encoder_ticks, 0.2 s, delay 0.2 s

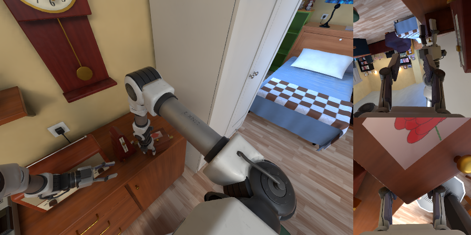R joints 108 -1 95 -26 -11 79, 560 -260 47, 7 -9 -99, -80 -61 0, 45. L joints 102 -13 80 82 -69 6, 540 -49 147, -19 -89 -42, 91 -32 26, 44. Torso joints 742. Camera 116 -56 779, 51 -50 -69, -70 -72 0
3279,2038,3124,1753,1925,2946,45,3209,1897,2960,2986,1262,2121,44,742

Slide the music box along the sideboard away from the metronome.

3271,2113,3085,1706,1895,2920,44,3209,1897,2960,2986,1263,2121,44,742
